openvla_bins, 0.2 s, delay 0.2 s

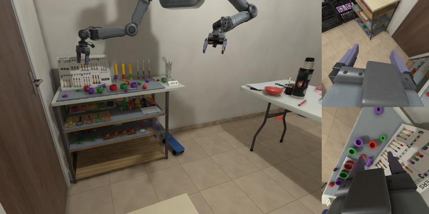R -618 -353 1400, -18 92 35, -91 -29 31, 69. L 305 -329 1028, -31 86 -40, -92 -16 36, 94. Base. Camera 1326, 0 -91 -41

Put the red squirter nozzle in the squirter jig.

128 128 128 128 128 128 187 128 128 128 128 128 128 255 128 128 128
